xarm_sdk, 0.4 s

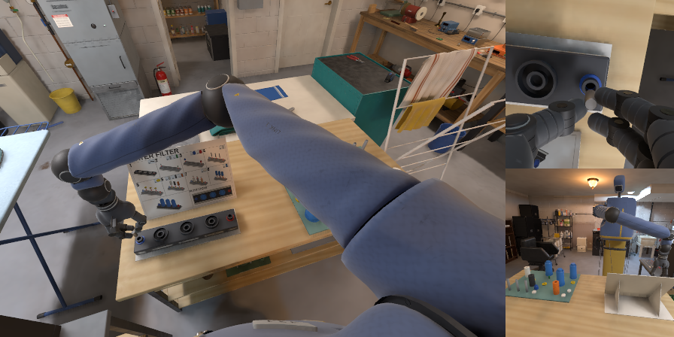R 572 378 118, 0 0 -100, -16 99 0, 3, tips 0 -14 177, 15 14 179, -15 9 177. Head -9 48. Camera 136 -12 878, 66 -11 -74, -16 -99 0
arm.set_servo_cartesian([572.0, 378.5, 118.1, -179.9, 0.1, -170.5])
arm.set_gripper_position(18)
arm.move_thumb(0.0, -14.0, 177.3)
arm.move_index(15.2, 14.4, 178.5)
arm.move_middle(-15.2, 8.9, 177.2)
head.move(-9.2, 47.8)

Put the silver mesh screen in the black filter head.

arm.set_servo_cartesian([571.3, 378.0, 97.5, -179.9, 0.0, -170.5])
arm.set_gripper_position(0)
arm.move_thumb(0.0, -11.2, 176.4)
arm.move_index(15.2, 9.1, 176.7)
arm.move_middle(-15.2, 9.5, 177.3)
head.move(-9.1, 47.8)
